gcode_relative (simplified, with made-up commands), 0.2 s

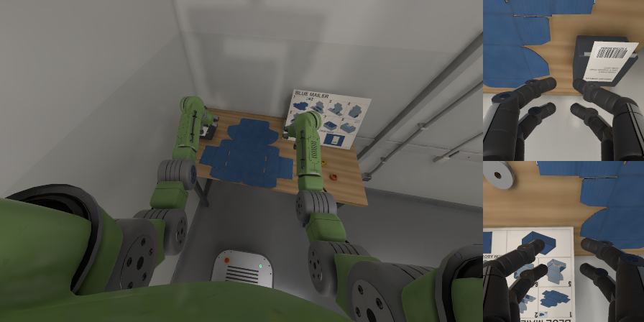R 728 -179 1045, 54 -4 -84, 6 100 0, 43, tips 18 -30 146, 18 29 146, -18 29 146, -18 -29 146. L 757 277 1045, 54 -4 -84, 6 100 -1, 19, tips 18 18 146, 18 -17 146, -18 -17 146, -18 17 146. Base. Head 8 56. Camera 106 11 1677, 55 8 -83, 14 -99 0

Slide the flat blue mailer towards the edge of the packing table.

T1 G91 G1 X-0.4 Y-0.3 Z0.3 A0.0 B0.0 C0.0 S43.9
T2 G91 G1 X0.0 Y0.0 Z0.0 A0.0 B0.0 C0.0 S22.0
